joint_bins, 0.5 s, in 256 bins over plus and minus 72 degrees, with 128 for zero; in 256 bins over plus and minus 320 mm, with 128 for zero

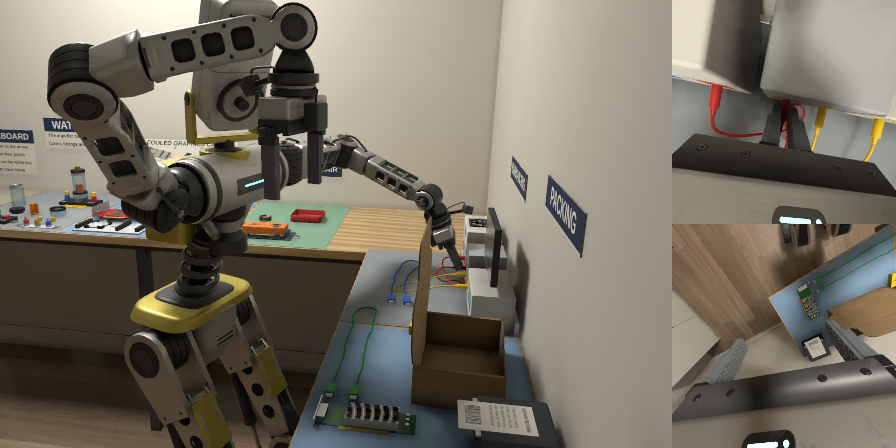R joints -16 136 42 93 -44 102 -148, 370 -284 428, 0 0 -100, 0 100 0, 110. L joints 88 91 -109 97 -105 46 28, 418 537 54, 42 12 -90, 27 -96 0, 10. Torso joints 401. Base. Camera 777 -996 596, -42 87 -27, 90 44 1

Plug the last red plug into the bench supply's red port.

128 128 128 128 128 128 128 255 128 128 128 128 128 129 128 59 128 128 128 128
